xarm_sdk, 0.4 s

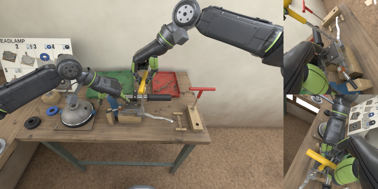R 447 -9 1054, -16 0 -99, 14 99 -2, 7, tips 16 39 122, 23 62 125, 3 60 124, -10 40 66, -22 39 59. L 453 117 929, 15 1 -99, -8 100 -1, 72, tips 15 13 123, 15 -105 124, 7 -43 75, -10 -40 66, -22 -39 59. Base. Head 0 47. Camera 103 1 1353, 68 0 -73, 0 -100 0
right.set_servo_cartesian([446.8, -9.0, 1054.2, -178.7, -9.1, 171.5])
right.set_gripper_position(65)
right.move_thumb(16.4, 38.8, 122.3)
right.move_index(22.9, 62.3, 125.0)
right.move_middle(2.9, 60.0, 124.3)
right.move_ring(-9.7, 40.2, 65.7)
right.move_little(-21.6, 39.2, 59.1)
left.set_servo_cartesian([452.7, 116.8, 928.6, -179.7, 8.8, -175.3])
left.set_gripper_position(636)
left.move_thumb(15.2, 12.5, 122.8)
left.move_index(15.1, -105.4, 123.8)
left.move_middle(6.6, -43.2, 74.6)
left.move_ring(-10.1, -40.0, 66.0)
left.move_little(-21.7, -39.4, 59.4)
base.move(0.0, 0.0, 0.0)
head.move(0.1, 47.1)

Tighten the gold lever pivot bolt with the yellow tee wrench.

right.set_servo_cartesian([445.3, -10.3, 1051.6, -178.6, -9.3, 163.7])
right.set_gripper_position(0)
right.move_thumb(17.4, 53.4, 116.2)
right.move_index(21.9, 54.1, 122.5)
right.move_middle(3.6, 53.2, 121.3)
right.move_ring(-9.8, 40.3, 65.7)
right.move_little(-21.4, 39.2, 59.0)
left.set_gripper_position(635)
left.move_thumb(15.4, 12.0, 122.6)
left.move_index(15.7, -105.1, 123.6)
left.move_middle(6.6, -43.2, 74.7)
left.move_ring(-10.1, -39.9, 65.9)
left.move_little(-21.4, -39.4, 58.8)
base.move(-0.2, -0.1, 0.0)
